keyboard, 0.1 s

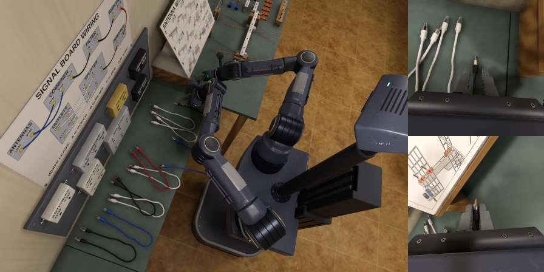R 142 1123 817, -66 71 25, 72 50 48, 13. L 73 1130 684, -55 82 16, 27 -1 96, 21. Base. Camera 1985, 14 91 40, 99 -15 0

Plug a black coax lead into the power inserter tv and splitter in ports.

R> x12 L> a4 f6 w1
